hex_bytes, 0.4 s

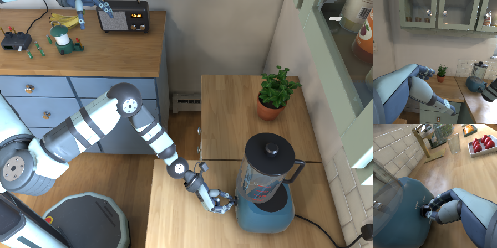R 137 892 344, 93 34 10, -2 34 -94, 5, tips 12 30 105, 20 47 105, 5 49 105, -9 34 53. L -296 552 826, 46 52 -72, -88 22 -41, 81, tips 13 10 103, 18 -89 104, 3 -89 105, -11 -90 102. Camera 951, 0 81 59, 100 0 0

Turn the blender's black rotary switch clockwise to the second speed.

7F68137FEA007FCCD8FFF8008008007FF7EF8088017F17FD8008007EC8037FF804800800800000800800800800800800800800800800800800
